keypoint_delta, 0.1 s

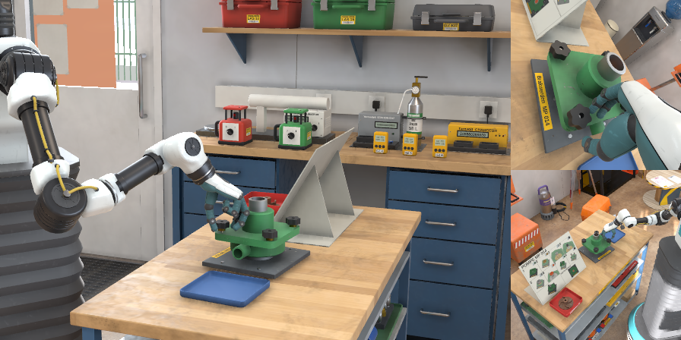R -70 505 1763, -1 100 0, 94 1 33, 36, tips 14 21 124, 24 72 125, 6 72 124, -10 42 56, -22 42 51. Base. Camera 615, 0 20 98, 100 -1 0

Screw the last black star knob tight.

R499499502496500498505500501t501501500i499499500m500500500r500498507l500498506 B500500500
